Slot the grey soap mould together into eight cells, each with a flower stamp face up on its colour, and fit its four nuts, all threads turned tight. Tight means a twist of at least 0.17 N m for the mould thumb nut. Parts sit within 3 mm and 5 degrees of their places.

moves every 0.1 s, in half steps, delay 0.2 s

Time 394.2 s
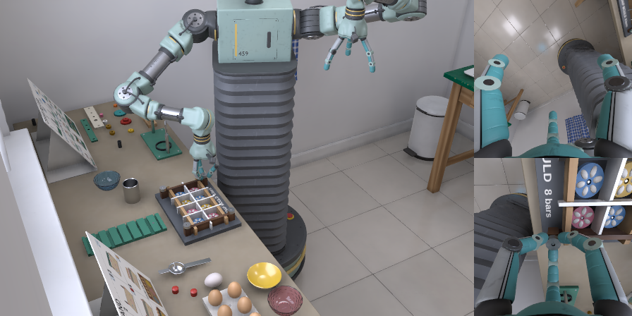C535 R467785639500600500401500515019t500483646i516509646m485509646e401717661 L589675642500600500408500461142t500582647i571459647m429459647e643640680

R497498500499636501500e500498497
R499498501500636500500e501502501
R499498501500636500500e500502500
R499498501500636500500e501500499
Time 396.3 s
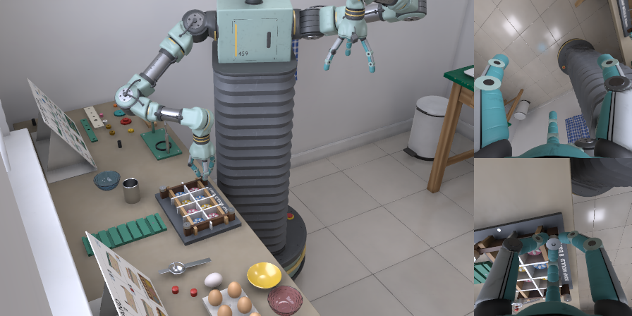C535 R466785638500600500597500477019t500483646i516509646m485509646e401720664 L589675642500600500408500461142t500582647i571459647m429459647e643640680

R499498501500392500500t500497500i503502500m497503500
R499498501500370500500i503502500e498454463
R500498503500364500500t500498500
R500498503500362500500t500498500i501500500
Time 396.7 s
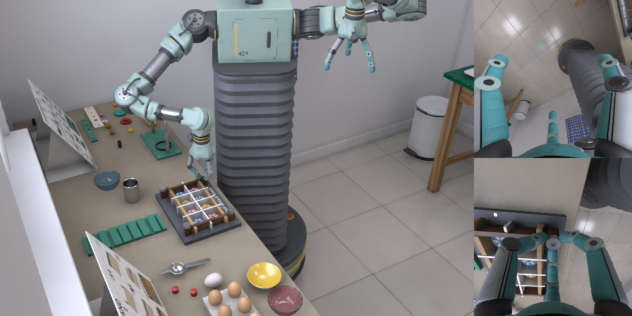C535 R466785638500600500599500515024t500480647i518511646m483509646e401717662 L589675642500600500408500461142t500582647i571459647m429459647e643640680

R500498503500360500500t500498500m499500500
R500498503500360500500
R500498503500360500500
R500498503500362500500
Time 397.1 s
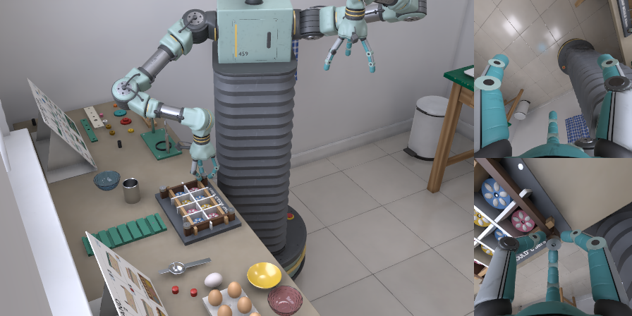C535 R466786638500600500554500584029t500478647i520511646m481511646e400709656 L589675642500600500408500461142t500582647i571459647m429459647e643640680

R499498501500362500500e514452465
R499498501500362500500
R499496501500360500500
R500498503500360500500
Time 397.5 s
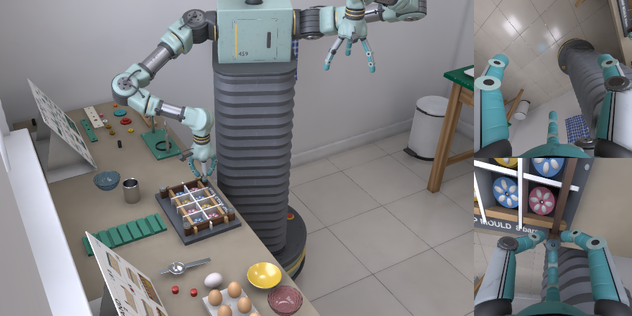C535 R467786638500600500472500596030t500477647i520511646m481511646e402702650 L589675642500600500408500461142t500582647i571459647m429459647e643640680

R500498503500360500500
R500498503500362500500
R500498500500362500500e529450464
R499498501500362500500
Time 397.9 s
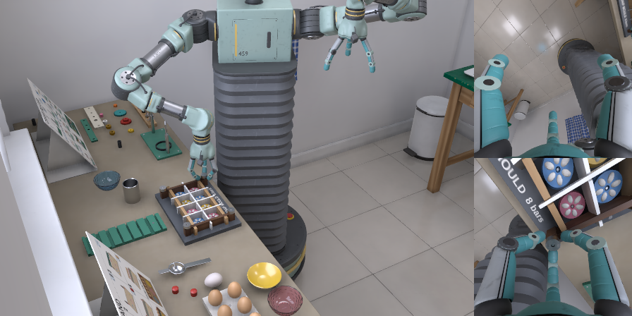C535 R466786638500600500409500541030t500477647i520511646m481511646e405694645 L589675642500600500408500461142t500582647i571459647m429459647e643640680

R499498501500360500500
R500496503500360500500
R500496503500362500500
R500498503500364500500e540460473
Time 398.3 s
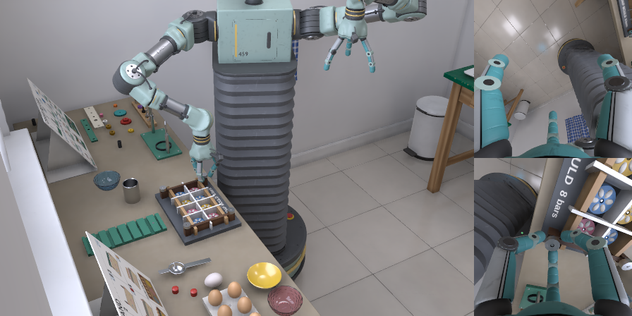C535 R466786638500600500409500458030t500477647i520511646m481511646e410685639 L589675642500600500408500461142t500582647i571459647m429459647e643640680

R499498501500366500500e522476485
R499498501500368500500e506498497
R497498503500368500500e500500500
R498498504500368500500e504502499
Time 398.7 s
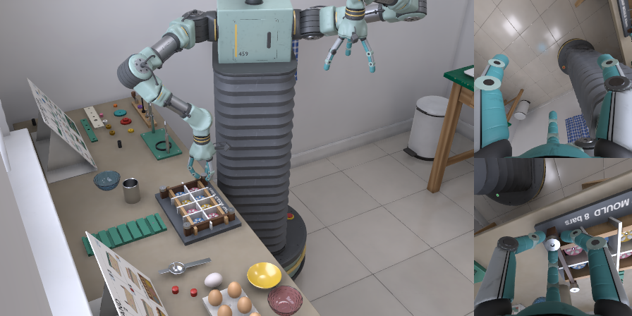C535 R467786638500600500471500404030t500477647i520511646m481511646e416678634 L589675642500600500408500461142t500582647i571459647m429459647e643640680

R500498503500368500500e509494495
R500498503500400500500
R500498500499444501500
R499498501
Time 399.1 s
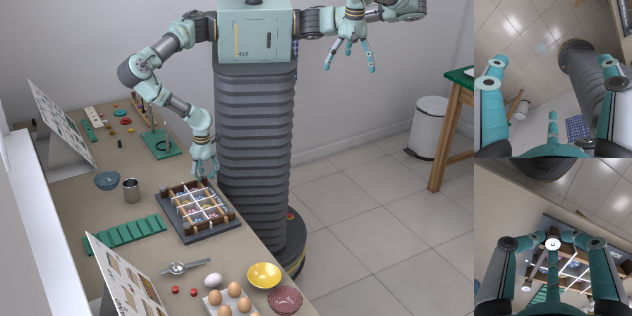C535 R466786638500600500549500413030t500477647i520511646m481511646e416678634 L589675642500600500408500461142t500582647i571459647m429459647e643640680

hold
R498498504500500500500
Rt500502500i499500500m501500500
R499498501501502499500t500505500i496498500m504498500e491508505
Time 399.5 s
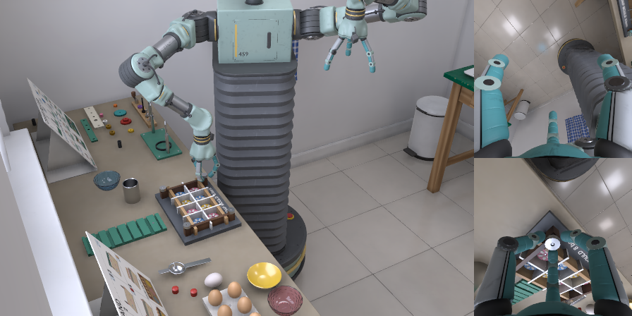C535 R466786638500600500569500428030t500477647i520511646m481511646e417677633 L589675642500600500408500461142t500582647i571459647m429459647e643640680

R499498501501506499500t500505500e488514508
R499498501500514500500t500505500i496498500e484516509
R499498501500526500500t500499500i496498500m504498500
R500498503500556500500i500501500m504498500
R500498503500594500500t500505498i496498498m504497498
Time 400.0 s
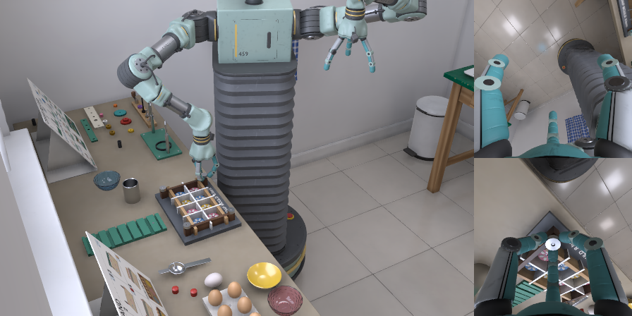C535 R466786638500600500567500426023t500481647i517510647m484510646e415678635 L589675642500600500408500461142t500582647i571459647m429459647e643640680

R498500504500622500500t500510496i492495496m507495496
R498498504500632500500i491495495m508494495
R499498501500634500500t500508497i492495496
R499498501500634500500i492496496
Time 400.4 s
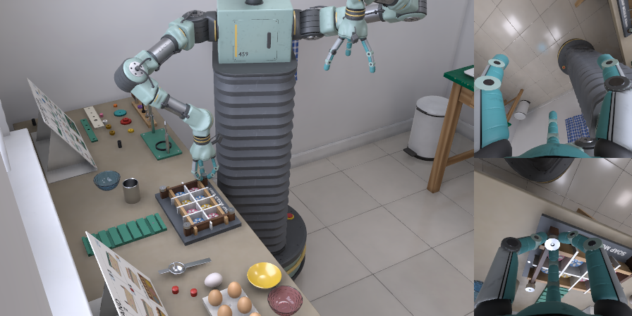C535 R466786638500600501524501403020t500481647i516509646m485510647e410684638 L589675642500600500408500461142t500582647i571459647m429459647e643640680

R499498501500636500500
R500498503499636501500t500509496i491496496m508493495
R500498503499636501500t500510496i490495495m509492494
R500496503499634501500i489494495m510492494
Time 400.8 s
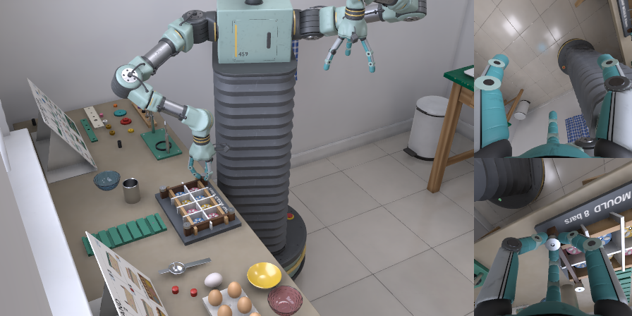C535 R466786638500600501445501416020t500482647i515509646m486510646e405693644 L589675642500600500408500461142t500582647i571459647m429459647e643640680

R499496501500634500500
R499496501500634500500i489494494
R499498501500636500500
R499498501499636501500
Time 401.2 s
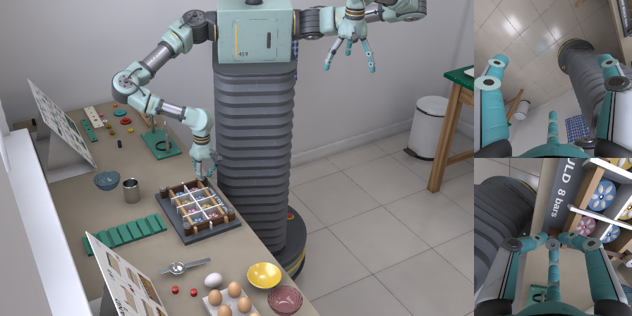C535 R466786639500600501401500484019t500482647i515509646m486510646e402701649 L589675642500600500408500461142t500582647i571459647m429459647e643640680

R499496501499636501500
R499496501499634501500
R500496500500634500500
R500496500500634500500
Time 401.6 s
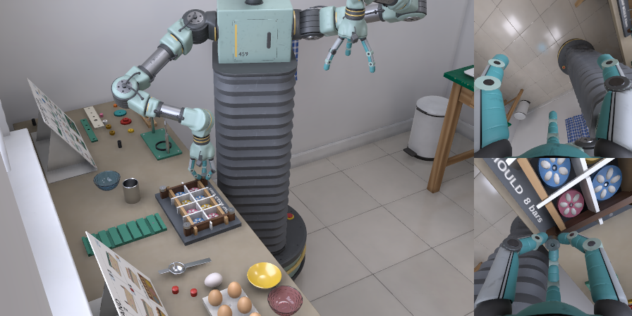C535 R466786639500600501422500563019t500482647i515509646m486510646e400708655 L589675642500600500408500461142t500582647i571459647m429459647e643640680

R499496501500636500500
R499496501499636501500e505532523
R499496501499636501500e504516510
R499496501500634500500e504504502
